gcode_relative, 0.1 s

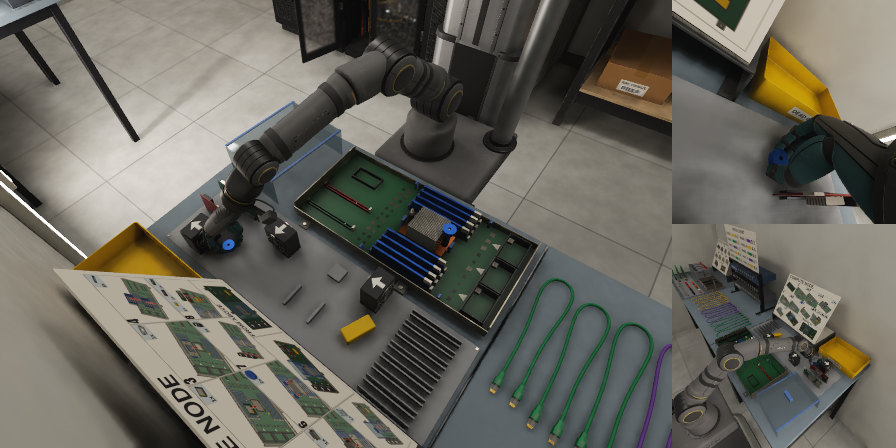R 653 -130 14, -1 0 -100, 87 -49 -1, 18, tips 13 25 104, 18 56 105, 3 55 105. Base. Camera 823 341 684, -42 -40 -81, -63 77 -5

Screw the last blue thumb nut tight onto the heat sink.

G91 G1 X0.0 Y0.1 Z0.8 A0.0 B0.0 C0.0 S3.3
